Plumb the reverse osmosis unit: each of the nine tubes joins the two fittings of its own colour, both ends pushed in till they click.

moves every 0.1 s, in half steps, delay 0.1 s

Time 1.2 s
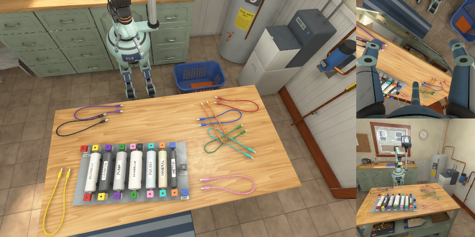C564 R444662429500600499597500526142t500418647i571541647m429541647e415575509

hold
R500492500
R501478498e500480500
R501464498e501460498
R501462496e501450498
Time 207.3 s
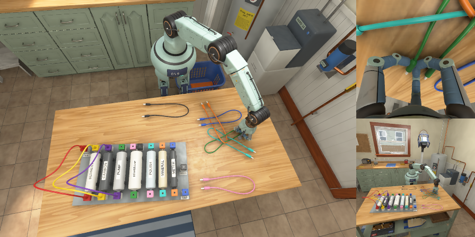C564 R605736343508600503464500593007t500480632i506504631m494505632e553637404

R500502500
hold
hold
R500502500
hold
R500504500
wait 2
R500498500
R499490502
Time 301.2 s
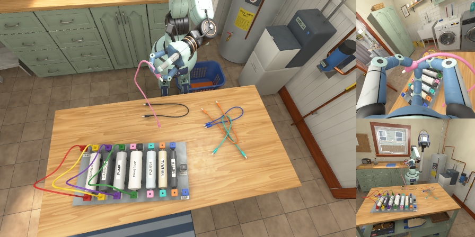C564 R480612345430510429461578549009t500484633i508508632m495509631e506567464

R387540558544508548500t500516489i486488486m511487488
R390550541539508531500
R407564501522506501500i486488487
R425578464505502474500
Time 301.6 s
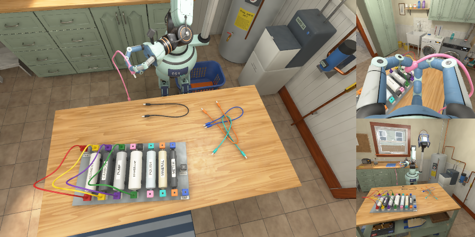C564 R455622355425508435445546570008t500485633i508508631m495509631e504567469

R448582432496500462500
R466580415494498458500
R476580405493498455500
R479580405492498454500
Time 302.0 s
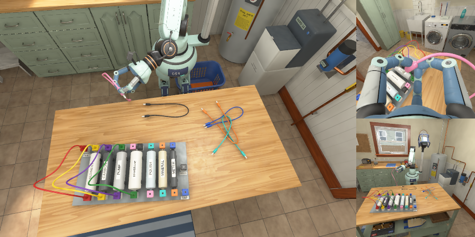C564 R445640341430527434459560569008t500485633i508508632m495509631e502570453

R485584406491498456500
R488588412493498460500
R497580430504494491500
R505568456517490527500
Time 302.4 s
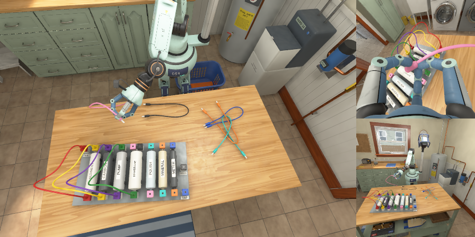C564 R442658322440544433477571567008t500485633i508508632m495509631e496578435

R516562475524486545500t500515490i487489488m510488489
R519560484524488548500t500512493i490491492m506490493
R520560493524488548500
R521562498524488548500
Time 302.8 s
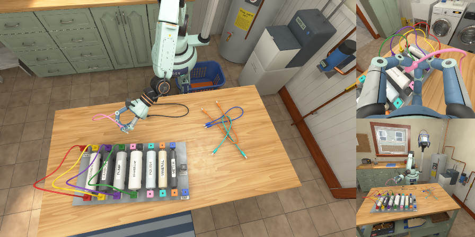C564 R444672317433534434451547573009t500484634i508508632m495509631e496587421

R522558504524488548500i490491491
R522556507524490548500
R521556508524490548500
R521560505523488547500
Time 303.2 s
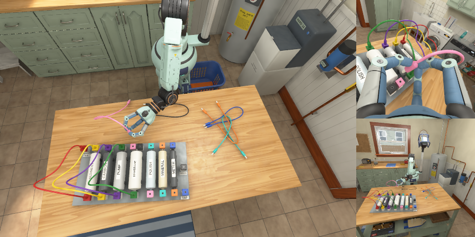C564 R449686319429520433432507573009t500484634i508508632m495509631e499600407

R512564501520492537500
R500568493517496527500
R487564480514498518500
R476558475513498512500
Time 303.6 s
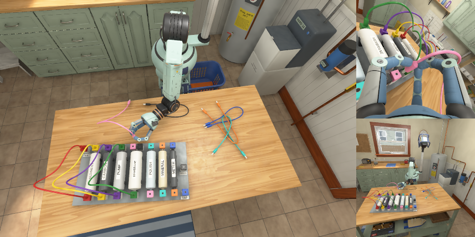C564 R450699317428512431430483570009t500484634i508508632m495509631e499613398

R475544477510500510500
R482528484505500506500t500514491i489490490m508489491
R490516493503500502500
R495508496t500513492i490491491m507490492
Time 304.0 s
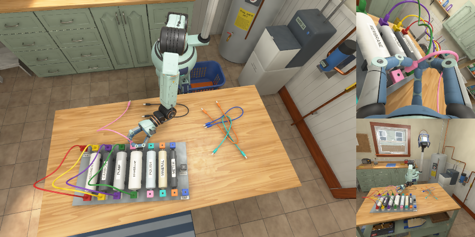C564 R446707313428512432432475569009t500484634i508508632m495509631e496621394

R497502498
hold
hold
hold
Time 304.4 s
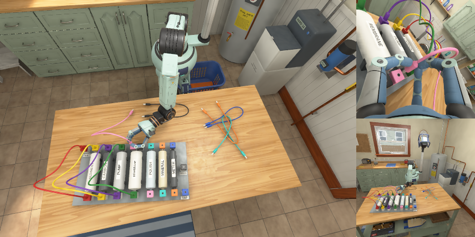C564 R445707313428512432431475568009t500484634i508508632m495509631e496621394

hold
hold
hold
hold
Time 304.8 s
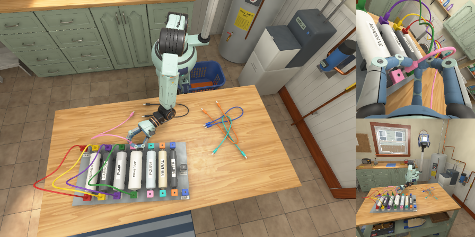C564 R445707313428512432431475568009t500484634i508508632m495509631e496621394

R506504499504498505500
R508508499503498510500
R506512499
R501514498
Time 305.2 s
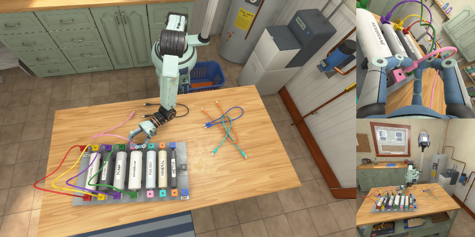C564 R447709313428510432432471567009t500484634i508508632m495509631e496623393

R500512500502500501500
R499510502
R497508500
R494508498
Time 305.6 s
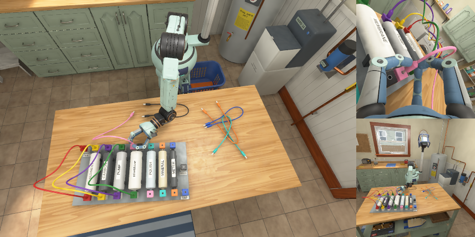C564 R446711313428510432432471567009t500484634i508508632m495509631e496625392

R496508499
R497508500
R500508500
R500510500
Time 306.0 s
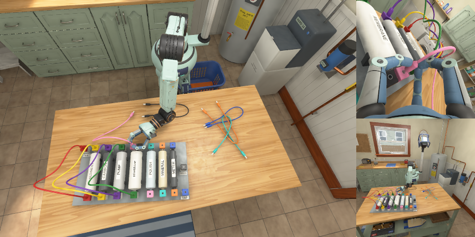C564 R446712313428510432432471567009t500484634i508508632m495509631e496626392

R500512500t500514491i488490490m508489491
R502512501t500515490i487489488m509488489
R502512501t500516489i485488486m511487488
hold
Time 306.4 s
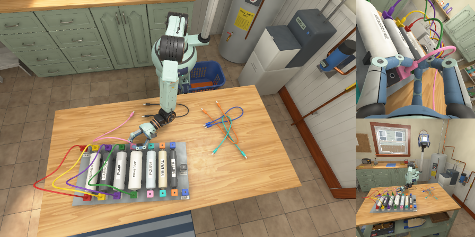C564 R446714313428510432432471567009t500485634i508508632m495509631e496627391

hold
hold
R500504500510500490500t500519487i482486483m514485485
R497504500518500479500t500524481i477483474m519482476
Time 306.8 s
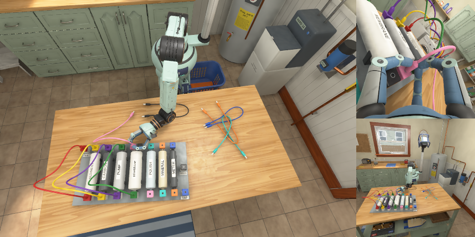C564 R446714312428511432432471567009t500485633i509508632m496509631e496628391

R499502502522500477500t500524480i476483472m520482474
R500504503522500477500t500524480i475483472m520481474
R503510502515500484500i475483472
R502518504
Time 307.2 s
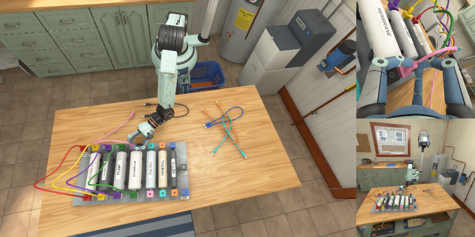C564 R446714312431532435427473563008t500485633i509508632m498510631e495619395

R504524505
R504530505
R504536505t500525480i473483471m518480473
R502542507
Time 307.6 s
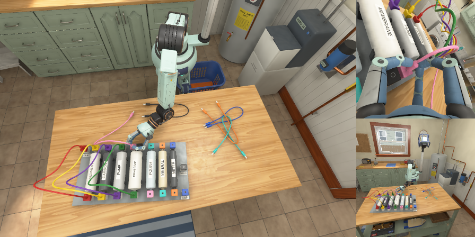C564 R446715312432532435427474563009t500486633i510508632m500510631e495619395

R501548506
R499544504
R499544504
R499542504
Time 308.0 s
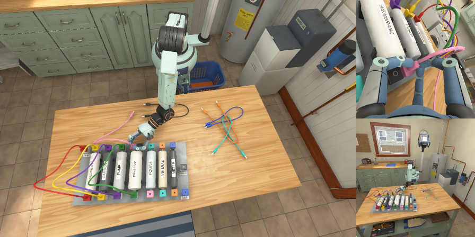C564 R446716312432532434427475564009t500487633i511509632m500511631e495620394

R499534504
R499526504
R499516504
R499508504
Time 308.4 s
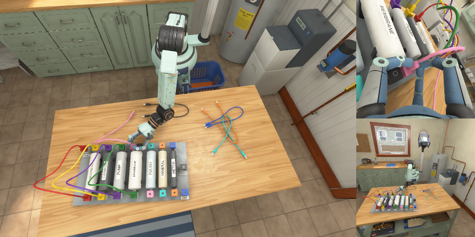C564 R446716312432533435427475563009t500487633i510508632m500511631e495619395

R499508504
R499508504
hold
hold
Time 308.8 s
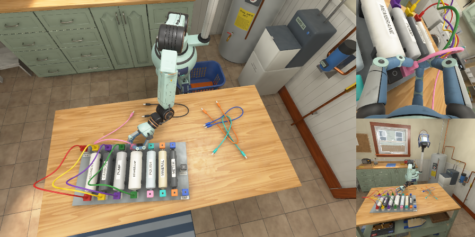C564 R446716312432534435427474563008t500486634i509508632m499510631e495619395

hold
Rm519481472
R499506504t500522482i476484475m517482476
R499502504t500511491i487490488m506488488
R499498504t500499497i501498498m492497498
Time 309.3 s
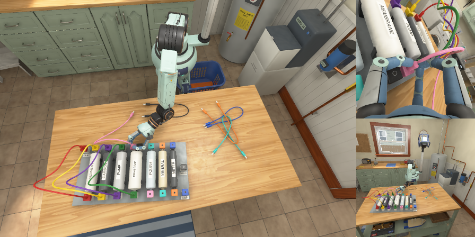C564 R446716312432534435427474563008t500486634i509508632m499511631e495618395

R499494504t500496499i506501500m487500501
R507494508t500497499i508502501m487501502
R515496514i509502501m489500502
R533492529i508501501m495499501
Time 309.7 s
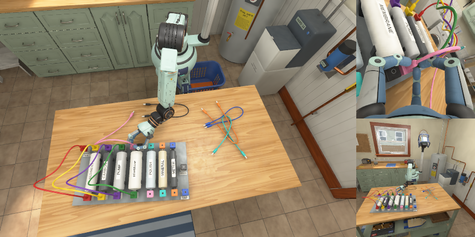C564 R447715314432534435427473563018t500482633i513510632m487510632e495617396

R548484546m499499500
R554474562i500499500
R550472570498502499500i497499500
R524484558490512490500
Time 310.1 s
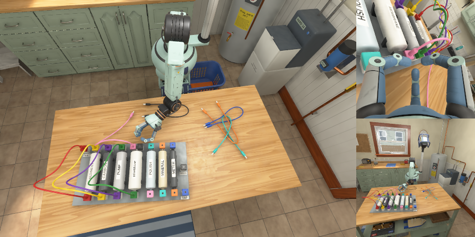C564 R457711325432534435427473563022t500481632i518510633m484509632e500610399

R497498538481522481500
R485506521475530474500
R486506515471534471500
R489506512469536472500
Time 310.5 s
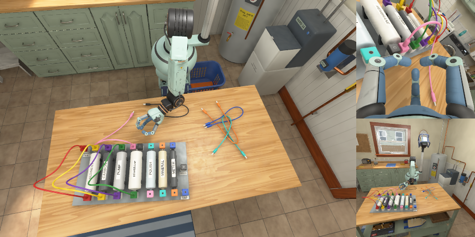C564 R456710332427536442436494577020t500482632i516509633m484509632e503606402

R489506512469536472500
R488506513467534473500
R489504512467534473500
R489504512466536475500
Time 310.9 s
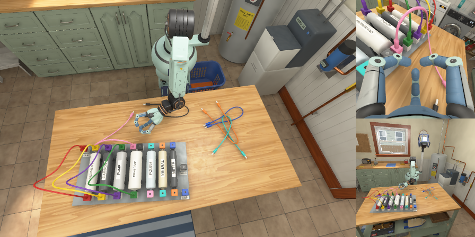C564 R454711335421540453460526588020t500482632i516509633m484509632e504607402

R487504510468536476500
R487504510467536478500
R487504510467534478500
R489504512467536478500
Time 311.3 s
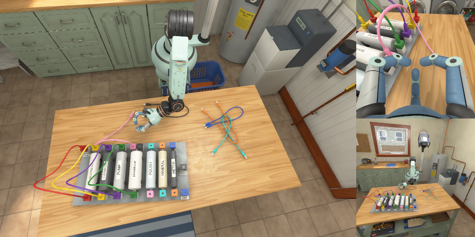C564 R451712338418545465495555583020t500482632i516509633m484509632e503607402

R489504512465538479500
R490504510467536481500
R489504512467536481500
R487502510466538482500
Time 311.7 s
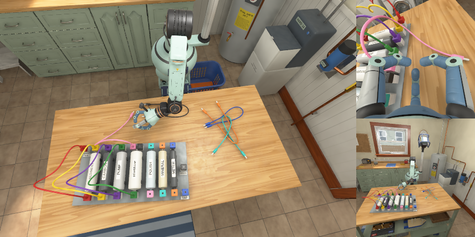C564 R449713340417550475522571567020t500482632i516509633m484509632e502607402

R487504510467538483500
R487504510466538485500
R489504512465540484500
R490504510466540485500
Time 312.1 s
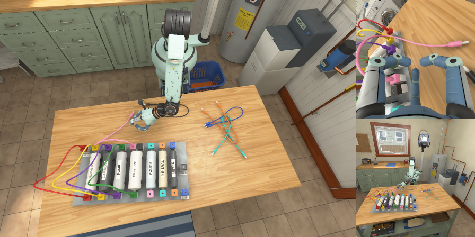C564 R446714343419557487550580532020t500482632i516509633m484509632e500607402

R488504509466538485500
R487504510466540485500
R487502510468540486500
R489504512470540487500
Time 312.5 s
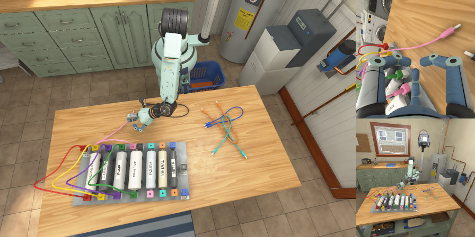C564 R443715345422563494563578500020t500482632i516509633m484509632e498607402

R489504512468542489500
R488502509468542489500
R487502510468542489500
R487502510468544489500
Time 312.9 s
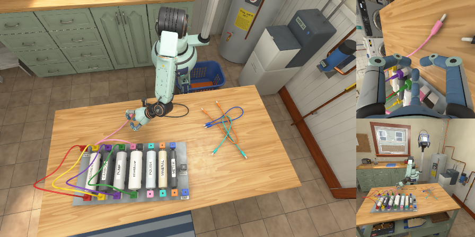C564 R441715348428569502563567462020t500482632i516509633m484509632e495606402

R490504510473540490500
R494502505485524494500
R499500502494508498500
R500500500
